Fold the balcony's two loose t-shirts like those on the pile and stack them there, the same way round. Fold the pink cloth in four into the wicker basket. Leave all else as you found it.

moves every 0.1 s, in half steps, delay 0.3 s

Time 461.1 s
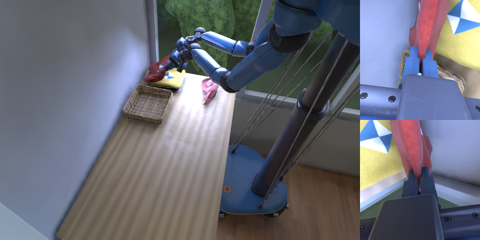C548 R492718574429570506431429517008e603675531 L485718544434570527568571483009e562670458

R525526494 L523526493
R524526496 L525526494
R525528494 L525528494
R523526493 L523528493
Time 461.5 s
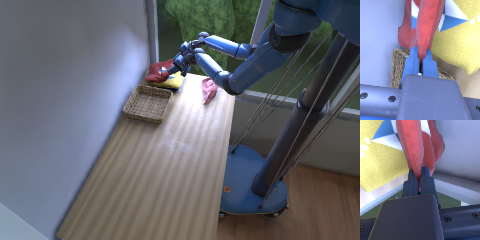C548 R497724572429570506431429517008e608677529 L490724543434570527568571483009e565672456

R523526493 L523526493
R522526495 L525526494
R525526494 L525526494
R525526494 L523524493
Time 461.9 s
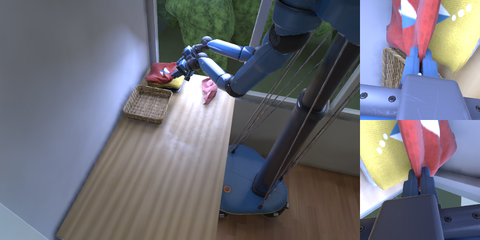C548 R502730571429570506431429517008e612678527 L495730542434570527568571483009e567673455

R519520495 L519520495
R514514497 L515514498498500499500
R508508498 L508506498
hold
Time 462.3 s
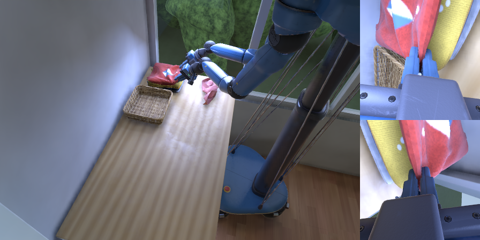C548 R508737570429570506431429517008e617680525 L501737540434570527568571483009e569674453

hold
hold
hold
hold
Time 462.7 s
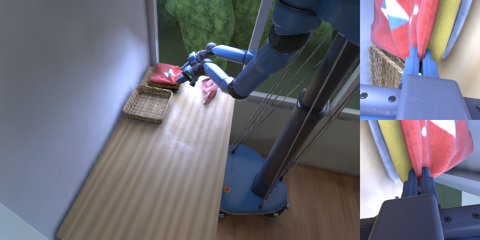C548 R510738570429570506431429517008e618680525 L502738540434570526569571483009e570674453

R500496500
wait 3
R502500501500500500510
hold
R500498500500500500508 L500500500500500500508
hold
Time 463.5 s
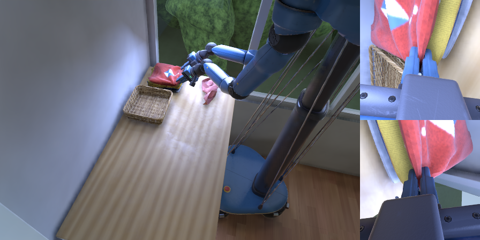C548 R510738570429570506431429517008e618680525 L502738540434570526569571483009e570674453

hold
R501500498
hold
hold
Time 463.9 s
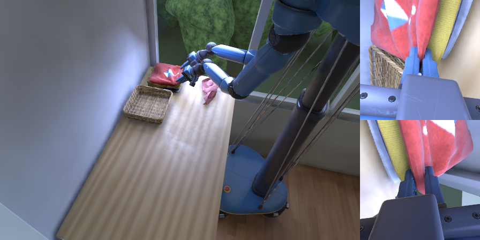C548 R509738570429571506431429517016e617680525 L502738540434570526569571483009e570674453

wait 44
R500500500500500500508 L500500500500500500508
hold
hold
hold
hold
hold
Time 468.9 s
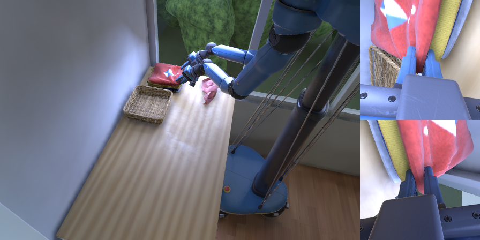C548 R510738570429571506431429517016e618680525 L502738540434570526569571483017e570674453

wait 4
R503498499 L503498499
R508498498 L509498496
R517498496500500500503 L518498494
R528494493 L526494492502498501500
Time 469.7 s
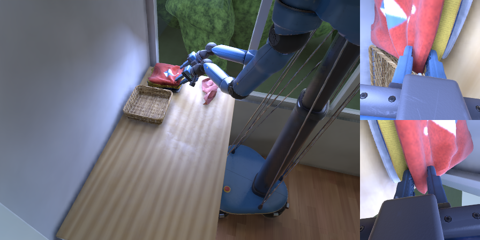C548 R510738570429570506431429517024e618680525 L502738540434570526569571483025e570674453

R533492492 L533490492502498501503
R532486494499500497500 L533486492499500497500
R529482494499500494504 L530482493498502492500
R526478495498500492500 L526478492499500490500
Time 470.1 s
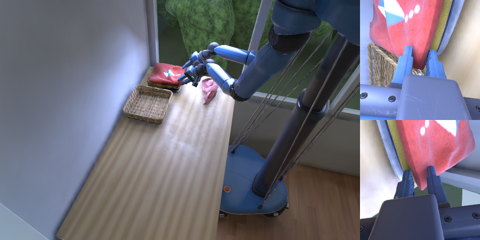C548 R514737569429571506431430517024e621681523 L507737539434570526569571484025e571676451

R524472496496500491500 L521474492498500492500
R520470498497500489500 L519470493496500491500
R517470499497500489500 L515468495497500489500
R514470499496502488500 L510468495497502486500
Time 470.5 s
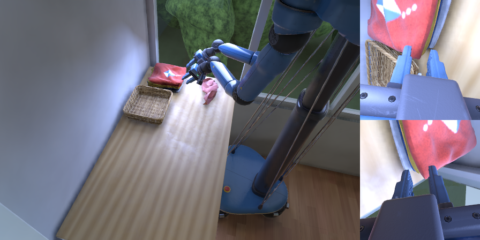C548 R521732567433574505427434518028e626681520 L514732537438574526573566483028e574677446

R513468501497502486500 L507470493497502486500
R513468501497502486500 L508468491496500488500
R512468503497502486503 L506468490496502488503
R510466504497500486500 L505466489497502486500
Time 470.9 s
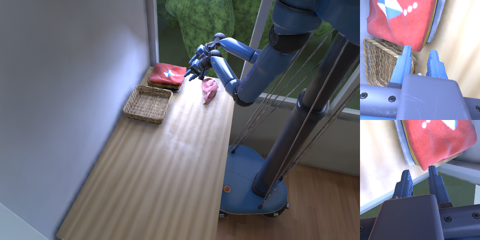C548 R525725567441580504422441520028e626681520 L516725535446580525579559481028e574678445

R507464504497500486500 L503466488497500486500
R505470503497502489500 L501470491497500489500
R503478502499502494500 L500478496
R503490499499500497500 L499490497499502497500
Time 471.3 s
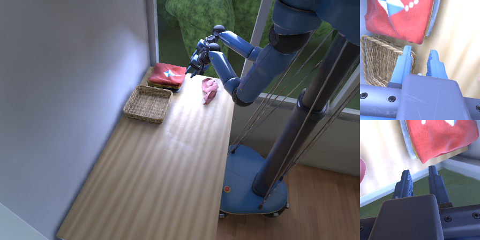C548 R527719568448586503417449522031e623681522 L518719533453585523583551478028e573678445

L501496498
R500500500
hold
hold
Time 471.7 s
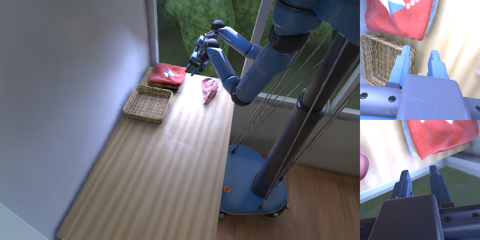C548 R528715568452588502415453523031e621680523 L518715532457588523585547477031e572677446

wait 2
R510500495498500496500 L508502491498498496500
R522502490498500492500 L520506479498500492500
R534502486497500489500 L533510469498500487500
R545504481495500485500 L541512460498500485503
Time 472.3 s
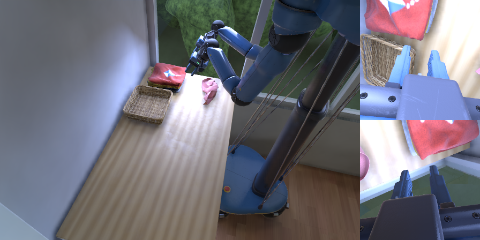C548 R528715568452588502415453523031e621680523 L518715532458588522585547477031e572677446

R550504479496500483500 L545514457497500482500
R548504480496500483500 L545514457495500481500
R548504480496500483500 L544514459495502481500
R548504480496500483500 L544514459497502482504
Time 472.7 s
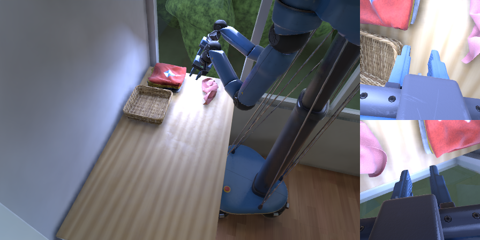C548 R537716564462593499410463525031e624681521 L527718523469593520590536476031e575679439

R548506480496500483500 L544514459497500482500
R548504480496500483500 L543512461497500482500
R538502484496500488500 L535510465497500486500
R526502488496500491500 L525508475497500489500
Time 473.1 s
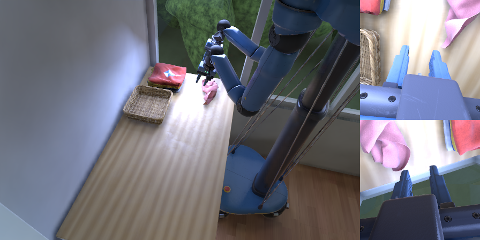C548 R547717560472596497407474525031e627681519 L535720515480596519594524475035e577681433

R515502495 L512504488
hold
L500500500
hold
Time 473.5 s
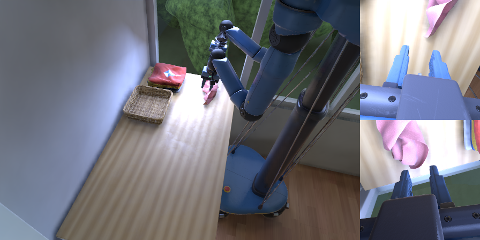C548 R554717557481598494405483526031e630682518 L542722508490598517596514475035e580681427

L500500500
L500506500501506498500
L500516500502512497500
L498526499504518493500
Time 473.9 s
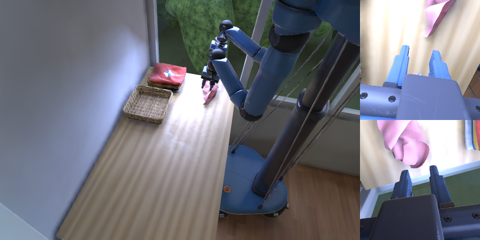C548 R554717557481598494405483526031e630682518 L542723509490598517596514475035e580681427

L498532499504524490500
L498534496505526489500
L499534497506524490500
L499534497505524491500
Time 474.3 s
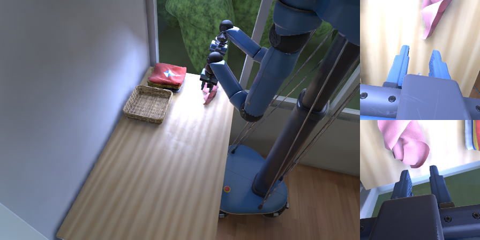C548 R554717557481598494405483526031e629682518 L542727508496598519593511465035e580682426

L499534497504526490500
L498534496505526489500
L497534498506526490500
L497534498505526491500
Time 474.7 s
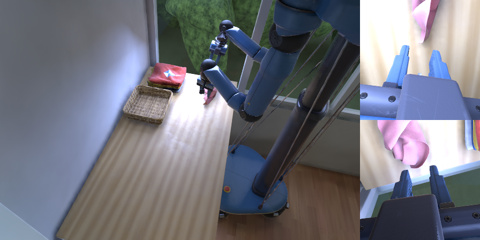C548 R554717557481598494405483526031e629682518 L542735508508597522585505447035e579681426

L499534497504524490500
L499526497504518493500
L499518497503514495500
hold
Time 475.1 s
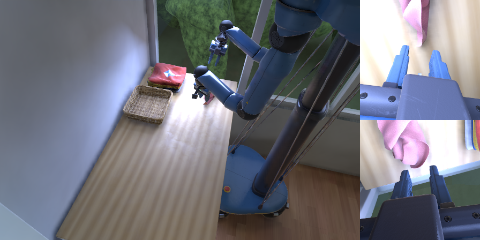C548 R554717557481598494405483526031e629682518 L541744507522595523571501430035e576681430

hold
L500500500
hold
hold
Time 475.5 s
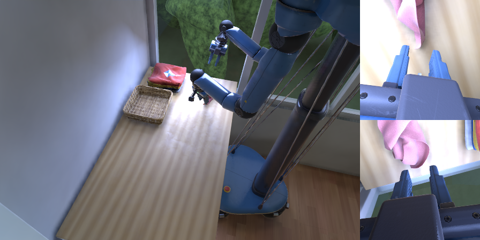C548 R554717557481598494405483526031e629682518 L541746507525594523567500426035e575681431

L502506501
L505514503
L509522505
L509528508
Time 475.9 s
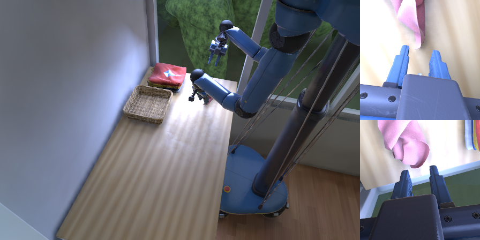C548 R554717557481598494405483526031e629682518 L541746507525594523567500426035e575681431

L509532508
L509532508
L509524505
L507516504
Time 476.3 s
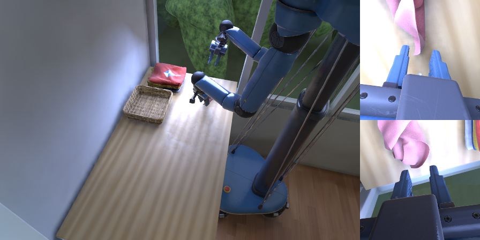C548 R554717557481598494405483526031e629682518 L543753509525594522567500426035e574681432

L503508502
hold
hold
L500500500500500500466
